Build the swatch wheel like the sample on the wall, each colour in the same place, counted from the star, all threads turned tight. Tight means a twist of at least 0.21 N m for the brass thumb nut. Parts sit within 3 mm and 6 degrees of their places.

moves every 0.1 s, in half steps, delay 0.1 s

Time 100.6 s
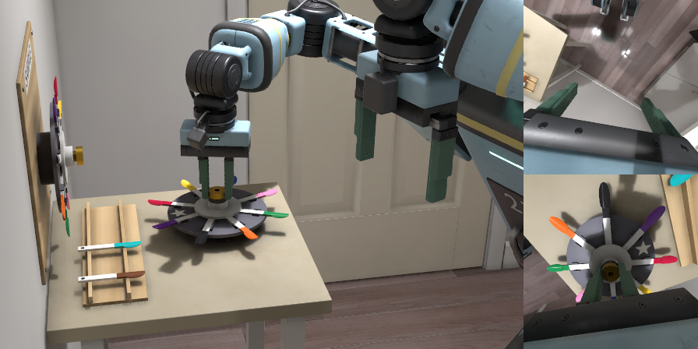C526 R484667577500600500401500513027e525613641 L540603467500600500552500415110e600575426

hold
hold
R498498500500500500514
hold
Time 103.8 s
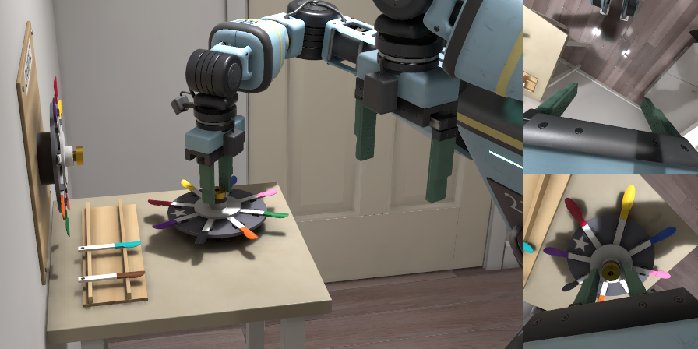C526 R484667577500600500542500591041e525614641 L540603467500600500552500415110e600575426

R500500500500390500500
R500500500500406500500
R500500500500428500500
R500500500500458500500
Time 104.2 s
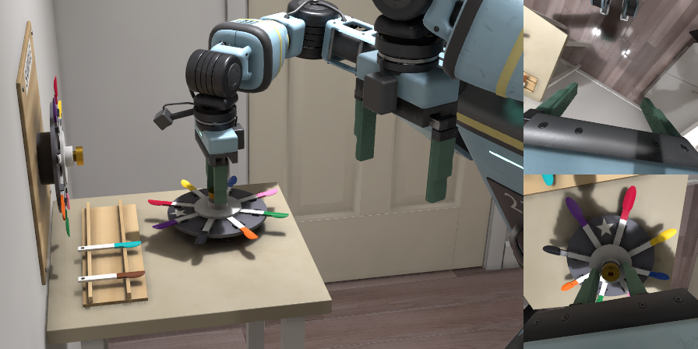C526 R484667577500600500466500594041e525613641 L539603467500600500552500415110e600575426

hold
hold
R500500500500500500460
hold
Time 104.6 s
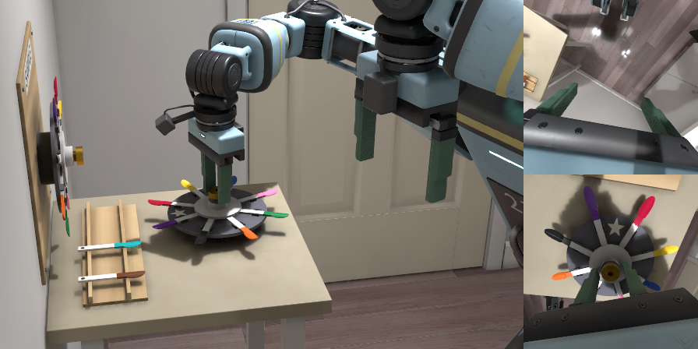C526 R484667577500600500449500586041e525613641 L539603467500600500552500415110e600575426

hold
hold
R500500500500506500500
R500500500500528500500
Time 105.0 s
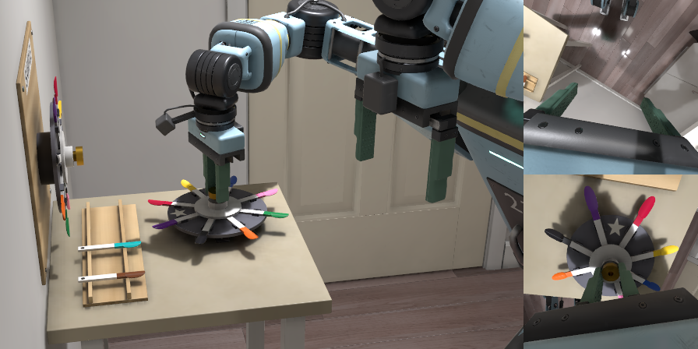C526 R484667577500600500449500586027e525613641 L540603467500600500552500415110e600575426

R500498500500556500500
R500498500500584500500
R500498500500602500500e500504502
R500498500500610500500
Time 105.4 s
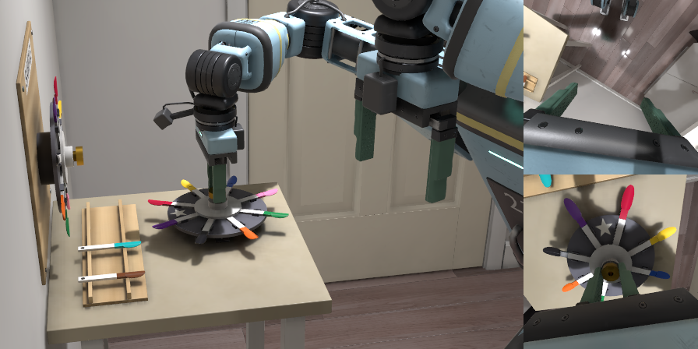C526 R484667577500600500484500599027e525613641 L539603467500600500552500415110e600575426

R500498500500612500500
R500498500500612500500
R500498500500614500500
R500498500500612500500
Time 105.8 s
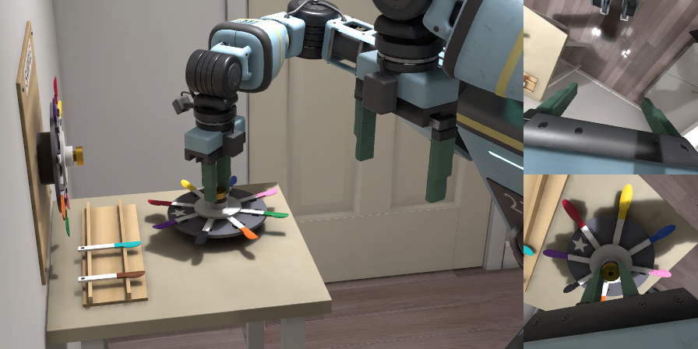C526 R484667577500600500569500572027e525613641 L539603467500600500552500415110e600575426

R500498500500614500500
R500498500500612500500e498504499
R500498500500612500500
R500498500500612500500
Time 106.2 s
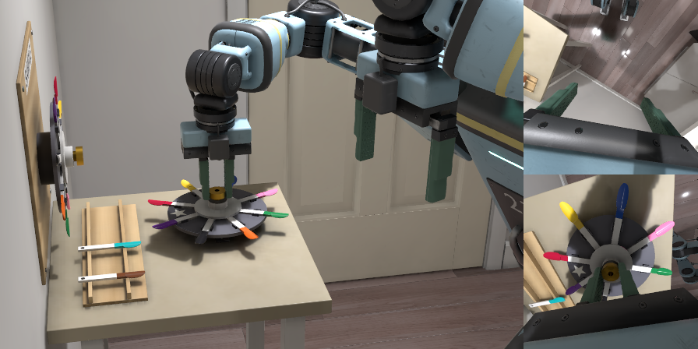C526 R484667577500600500600500496027e525613642 L539603467500600500552500415110e600575426

R500498498500612500500
R498498499500614500500
R498498500500612500500
R498498500500612500500
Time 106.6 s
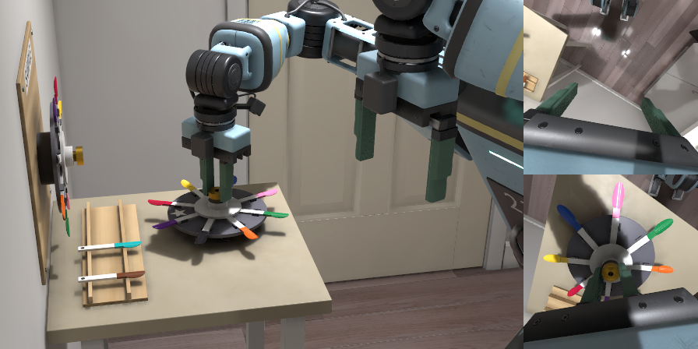C526 R484667577500600500564500423027e525613642 L540603467500600500552500415110e600575426

R498498500500612500500e498504499
R498498500500612500500
R498498500500612500500
R498498500500612500500
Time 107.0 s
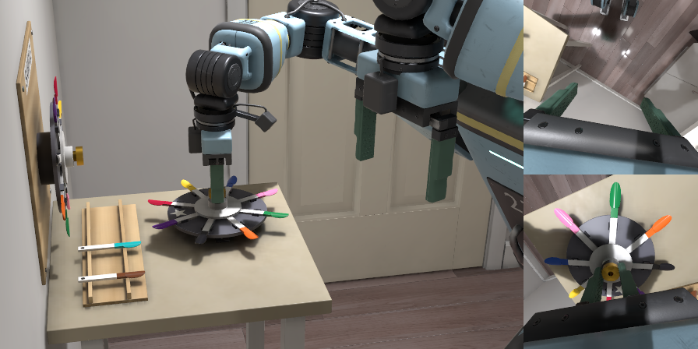C526 R484667577500600500487500401027e525613642 L540603467500600500552500415110e600575426

R498498500500612500500
R498498500500612500500
R498498500500612500500
R498498500500612500500e498506499
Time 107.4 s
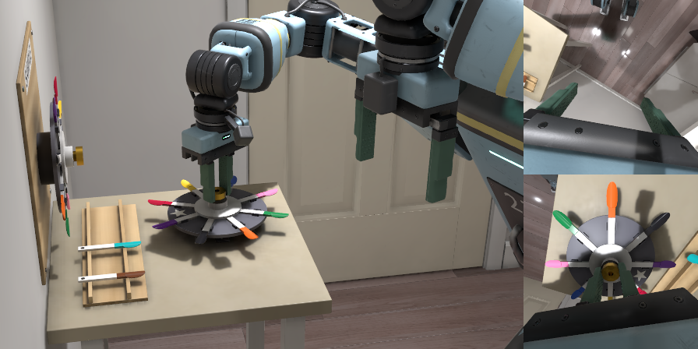C526 R484667577500600500418500442027e525612642 L540603467500600500552500415110e600575426

R498498500500610500500
R498496500500594500500
R498496500500572500500
R498496500500542500500
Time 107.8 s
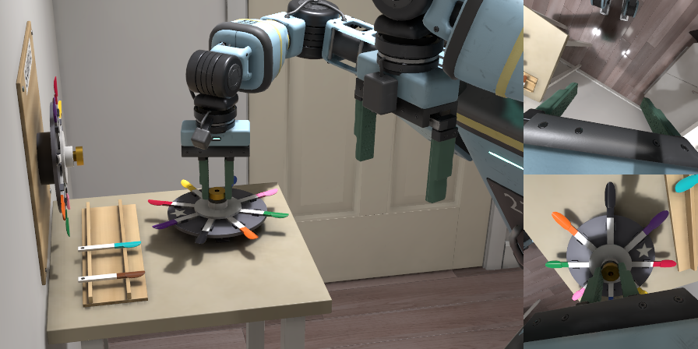C526 R484667577500600500401500513027e525613642 L539603467500600500552500415110e600575426

hold
hold
hold
R498496500500500500514
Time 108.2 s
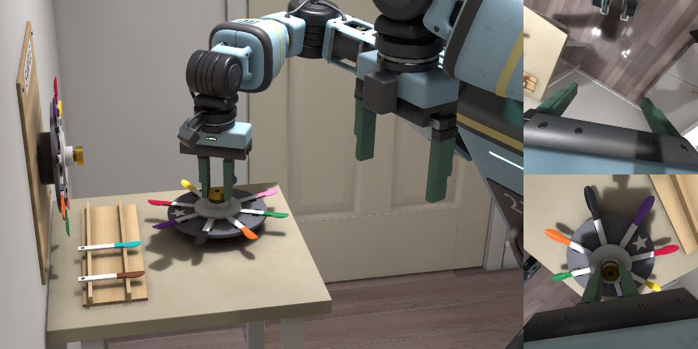C526 R484667577500600500403500525027e525613642 L539603467500600500552500415110e600575426

hold
hold
hold
R502502500502484500500
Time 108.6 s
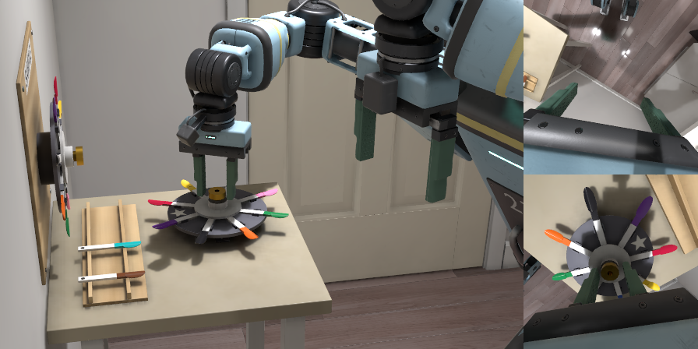C526 R483667577500600500403500525041e525613641 L539603467500600500552500415110e600575426

R502502500502458500500
R500500500500428500500
R500500500500406500500
R500500500500392500500
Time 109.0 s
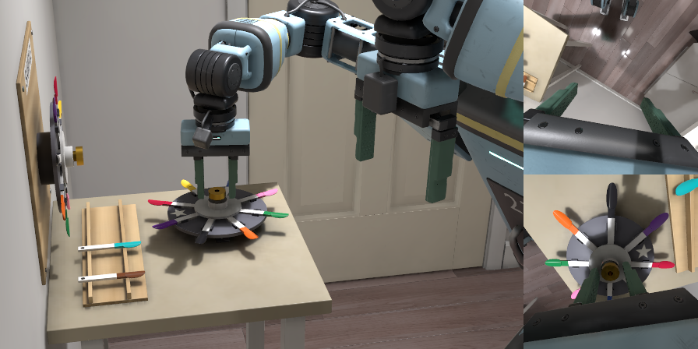C526 R484667577500600500403500477041e525613641 L539603467500600500552500415110e600575426

R500500500500388500500
R500500500500388500500
R500500500500390500500e498506499
R500500500500388500500
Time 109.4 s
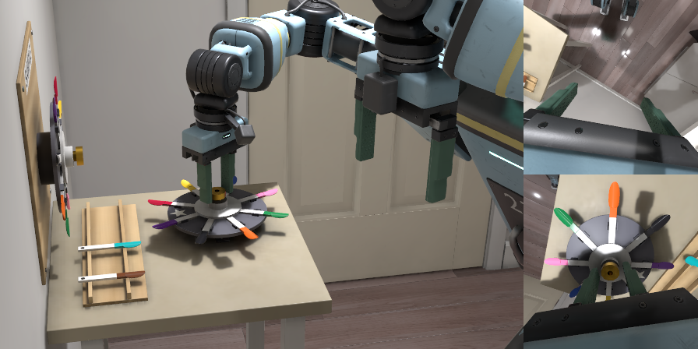C526 R484667577500600500451500413041e525613641 L540603467500600500552500415110e600575426

R500502502500386500500
R500500500500388500500
R500500500502388500500
R500500500502388500500
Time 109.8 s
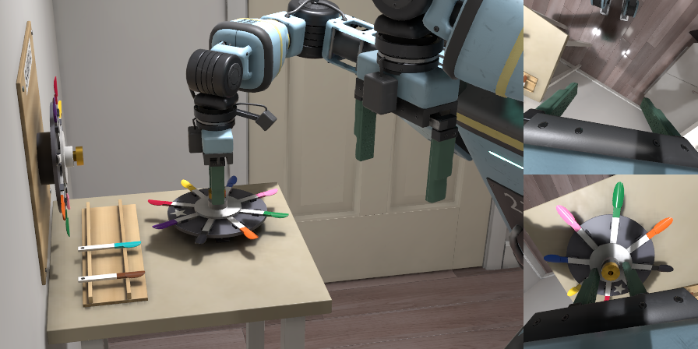C526 R484667577500600500532500405041e525613641 L540603467500600500552500415110e600575426

R500500500500388500500
R500500500500388500500e498506499
R500500500500388500500
R500500500500390500500
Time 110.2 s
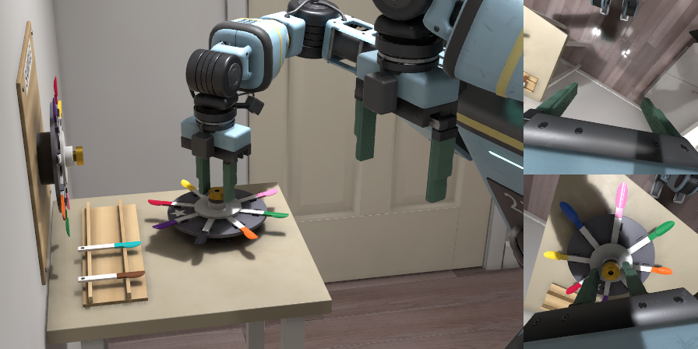C526 R484667577500600500592500460041e525613641 L539603467500600500552500415110e600575426

R500498500500388500500
R500500500500386500500
R500500500500388500500
R500500500500390500500
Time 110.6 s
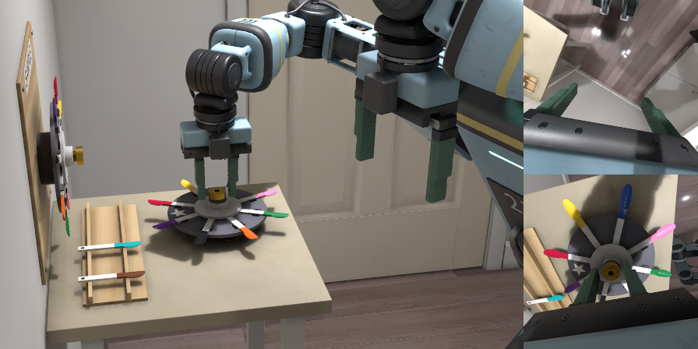C526 R484667577500600500592500540041e525613641 L539603467500600500552500415110e600575426

R500500500500386500500e498506499
R500500500500386500500
R500500500500388500500
R500500500500388502500
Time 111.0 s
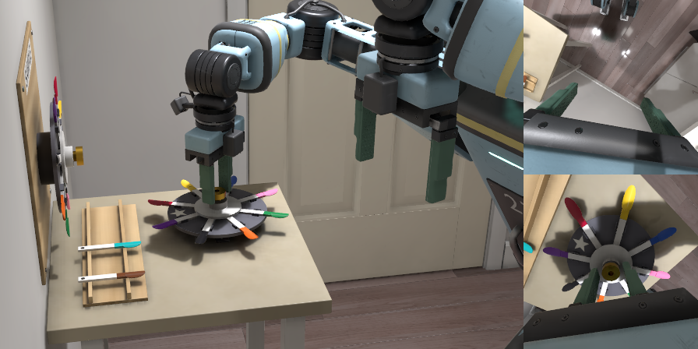C526 R484667577500600500541500591041e525614641 L539603467500600500552500415110e600575426

R500500500500388500500
R500500500500398500500
R500500500500416500500
R500500500500444500500
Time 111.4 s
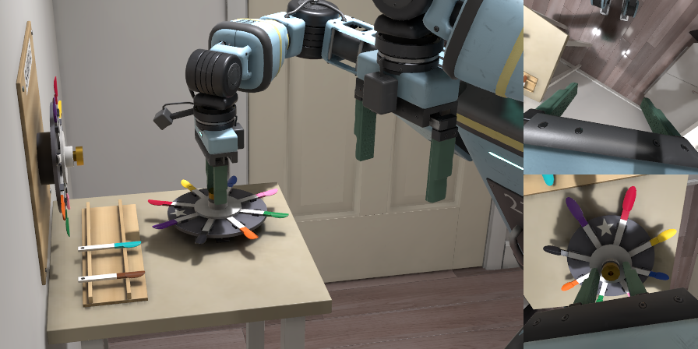C526 R484667577500600500465500594041e525613641 L539603467500600500552500415110e600575427

R500500500500474500500
hold
hold
R500500500500500500460
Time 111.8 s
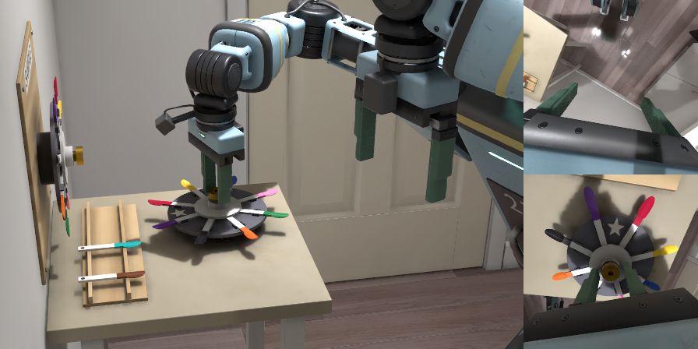C526 R484667577500600500449500586041e525613641 L539603467500600500552500415110e600575427

hold
hold
hold
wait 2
R500500500500516500500
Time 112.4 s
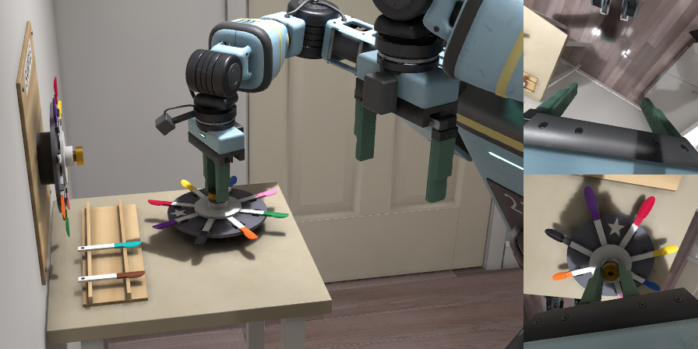C526 R484667577500600500449500586027e525613641 L540603467500600500552500415110e600575426

R500500500500542500500
R500500500500570500500
R500500500500594500500e498506500
R500500500500608500500
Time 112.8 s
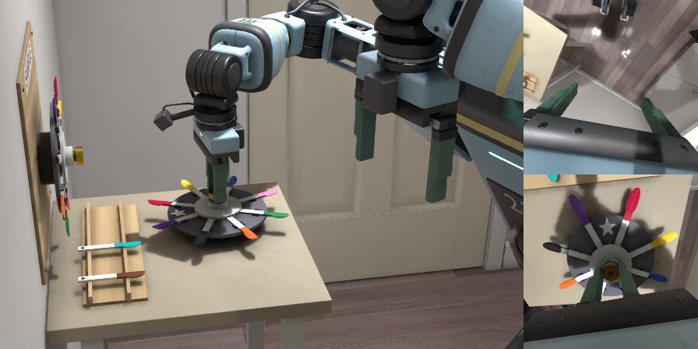C526 R484667577500600500484500599027e525614641 L539603467500600500552500415110e600575426

R500500500500612500500
R500500500500612500500
R500500500500614500500
R500500500500614500500
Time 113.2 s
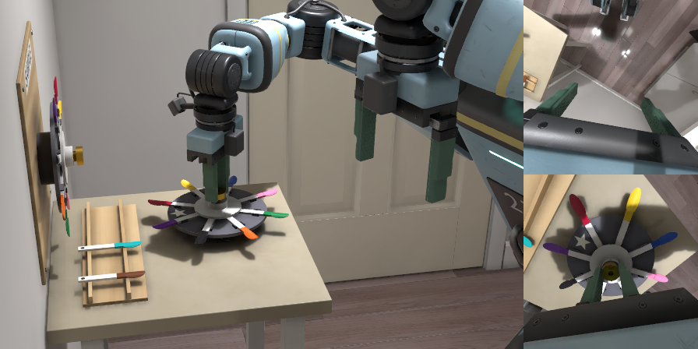C526 R484667577500600500553500585027e525613641 L539603467500600500552500415110e600575426

R500500498500612500500
R500500498500612500500
R500498498500614500500e498504499
R500498500500612500500
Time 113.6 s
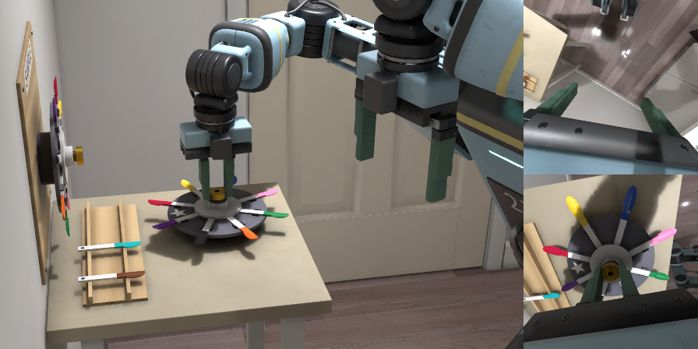C526 R484667577500600500600500506027e525613641 L540603467500600500552500415110e600575426

R500498500500610500500
R498498499500612500500
R498498499500614500500
R498498499500614500500
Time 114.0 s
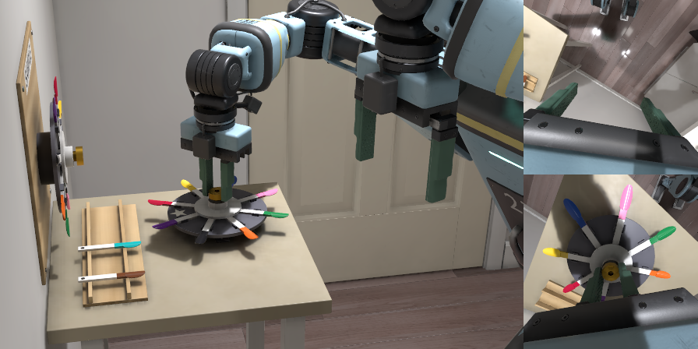C526 R484667577500600500579500439027e525613641 L540603467500600500552500415110e600575426

R498498499500612500500
R498498499500612502500
R498498500500614502500e498506499
R498498500500614502500
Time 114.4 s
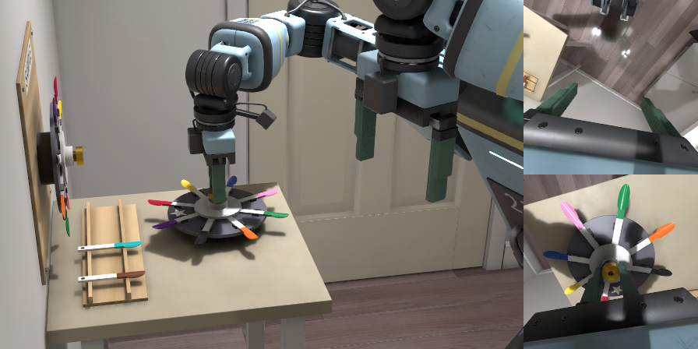C526 R484667577500600500497500400027e525613641 L540603467500600500552500415110e600575426

R498498500500612500500
R498498500500612500500
R498498500500612502500
R498498500500612502500
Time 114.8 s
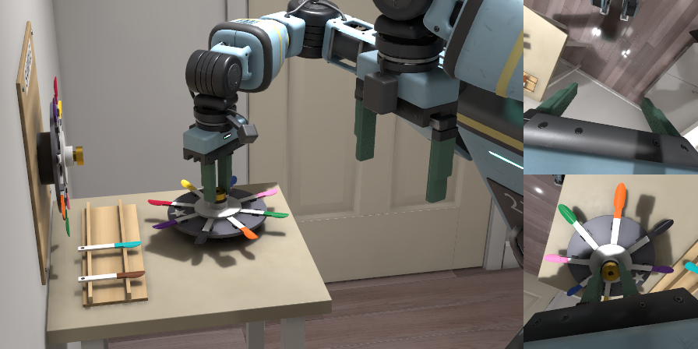C526 R484667577500600500425500434027e525613641 L540603467500600500552500415110e600575426

R498498500500614500500
R498498500500604500500
R498498500500586500500
R498498500500556500500e500504502
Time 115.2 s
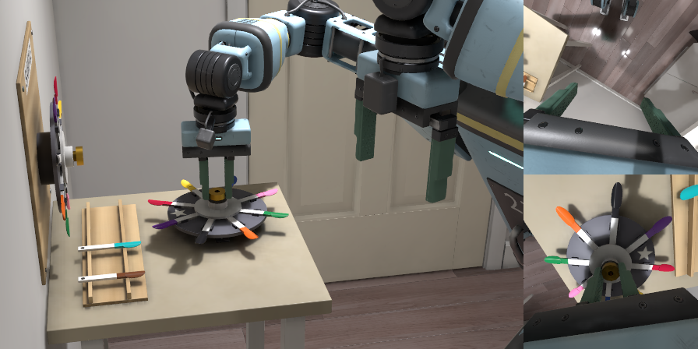C526 R484667577500600500400500499027e525612641 L540603467500600500552500415110e600575426

R498498500500526500500
hold
hold
R498498500500500500514
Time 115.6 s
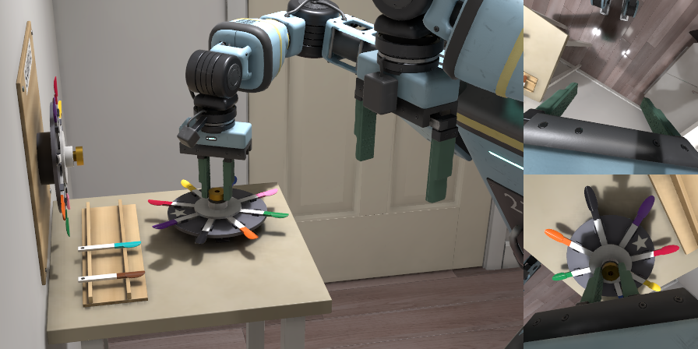C526 R484667577500600500403500525027e525613641 L540603467500600500552500415110e600575426

hold
hold
hold
R502500500500494500500
